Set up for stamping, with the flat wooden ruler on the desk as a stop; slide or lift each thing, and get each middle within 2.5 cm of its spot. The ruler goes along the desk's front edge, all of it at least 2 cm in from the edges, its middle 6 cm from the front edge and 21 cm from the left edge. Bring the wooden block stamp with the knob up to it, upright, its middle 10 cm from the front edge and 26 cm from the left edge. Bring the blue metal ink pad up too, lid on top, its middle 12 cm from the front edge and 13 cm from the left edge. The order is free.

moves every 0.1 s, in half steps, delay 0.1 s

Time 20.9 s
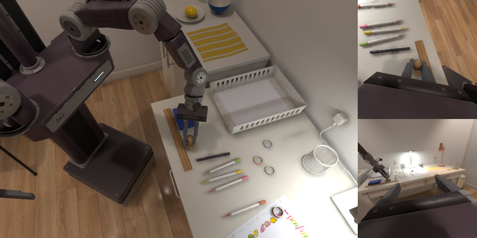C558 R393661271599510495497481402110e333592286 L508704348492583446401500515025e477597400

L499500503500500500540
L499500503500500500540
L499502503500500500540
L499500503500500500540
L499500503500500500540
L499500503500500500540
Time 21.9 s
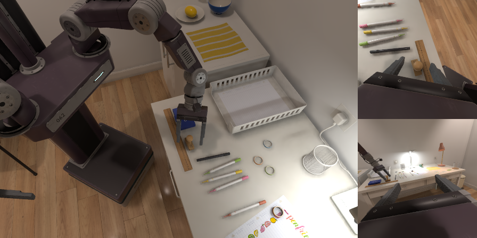C558 R393661271599510495497481402110e333592286 L508704348492584446401500515080e477597400

L501464519
L502446532
L497434546
L489432558498496501500
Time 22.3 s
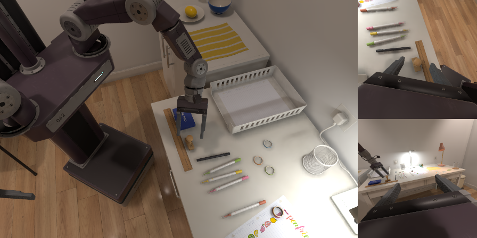C558 R393661271599510495497481402110e333592286 L508695353493584446401501514080e476590403

L479438566496494501500
L476446568496492501500
L476452564496494501500
L481464551499496503500
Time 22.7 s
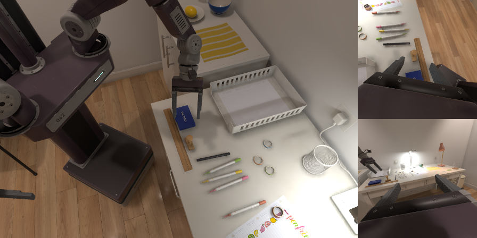C558 R393661271599510495497481402110e333592286 L504682367496582443400501509080e471577412

L486476536499496503500
L492488518
hold
hold
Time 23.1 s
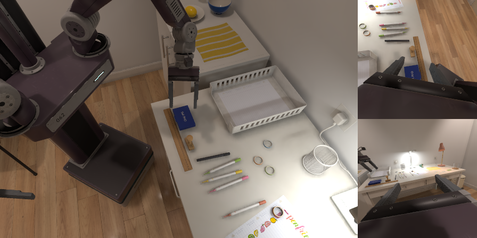C558 R393661271599510495497481402110e333592286 L502678373497582442400500507080e467571418

hold
hold
hold
hold
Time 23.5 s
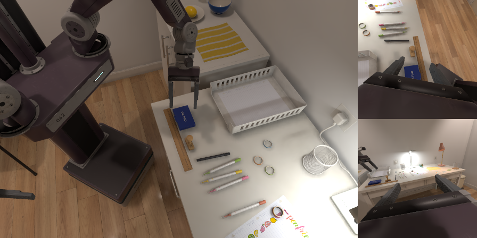C558 R393661271599510495497481402110e333592286 L502678373496582443400500507080e467571418

hold
hold
hold
hold
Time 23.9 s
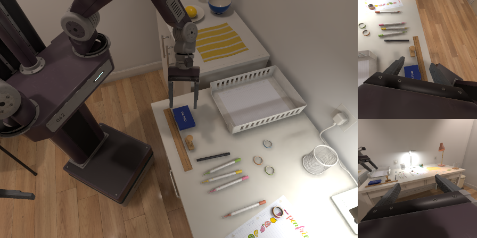C558 R393661271599510495497481402110e333592286 L502678373496582443400500507080e467571418

done
